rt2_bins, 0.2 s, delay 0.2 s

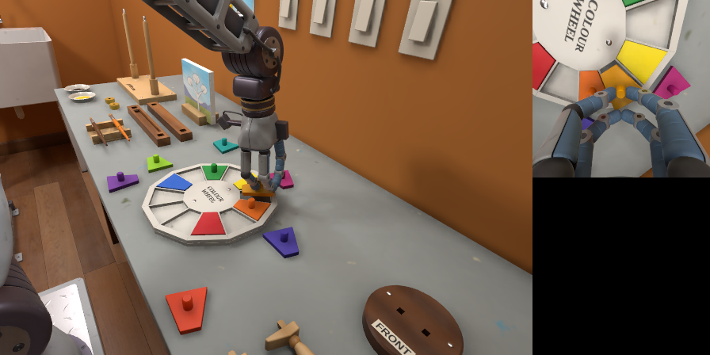R 776 82 853, 11 -7 -99, 87 50 6, 9, tips 18 -13 147, 18 13 146, -18 6 144, -18 -7 144. Camera 452 -352 1201, 51 68 -53, 82 -58 4

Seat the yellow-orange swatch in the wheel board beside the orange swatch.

0 127 129 124 128 128 128 255 128 128 128 128 128 128 128 128 128 128 128 128
